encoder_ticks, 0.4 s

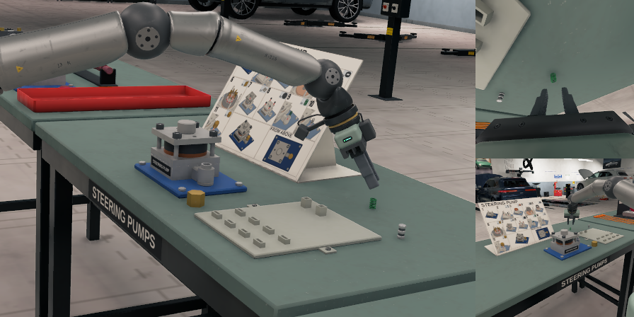R joints 20 66 12 43 -30 44 -140, 822 -265 53, 42 -31 -85, 65 76 5, 28. Torso joints 517. Base. Camera -182 -1392 460, 50 83 -25, 86 -50 7
2278,2798,2184,2538,1709,2549,456,28,517,0,0,2048

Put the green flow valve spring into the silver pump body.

2280,2798,2184,2564,1688,2511,412,28,517,0,0,2048
